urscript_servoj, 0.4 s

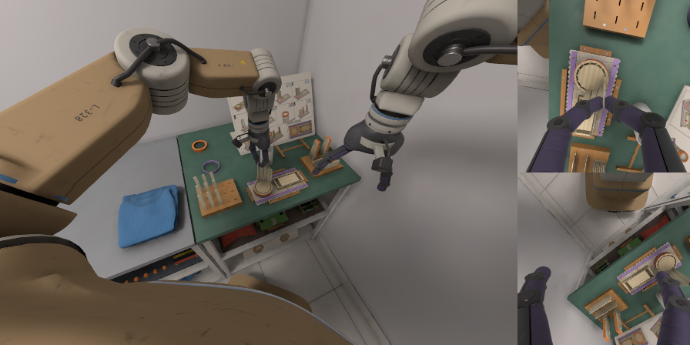R joints 125 3 -111 86 -74 35 82, 399 -94 267, 0 0 -100, 0 100 0, 126, tips 0 -74 146, 0 74 147. L joints 102 3 -118 55 -73 25 18, 493 159 138, -1 -2 -100, 58 81 -2, 0, tips 0 7 146, 0 -6 146. Torso joints 523. Base. Head 19 50. Camera 94 25 588, 61 21 -77, 32 -95 0
servoj([2.1796, 0.0492, -1.9353, 1.4973, -1.2896, 0.6120, 1.4254]) # right
rq_move(0) # right
set_thumb([0.000, -0.074, 0.146]) # right
set_index([0.000, 0.074, 0.147]) # right
servoj([1.7784, 0.0449, -2.0548, 0.9557, -1.2717, 0.4440, 0.3080]) # left
rq_move(255) # left
set_thumb([0.000, 0.007, 0.146]) # left
set_index([0.000, -0.006, 0.146]) # left
set_torso([0.523])
set_base([0.000, 0.000, 0.0000])
set_head([0.3264, 0.8723])

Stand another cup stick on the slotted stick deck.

servoj([1.7617, 0.0480, -2.0549, 0.9583, -1.2602, 0.4302, 0.3119]) # left
set_thumb([0.000, -0.003, 0.141]) # left
set_index([0.000, 0.010, 0.139]) # left
set_base([0.000, 0.000, 0.0001])
set_head([0.3277, 0.8725])
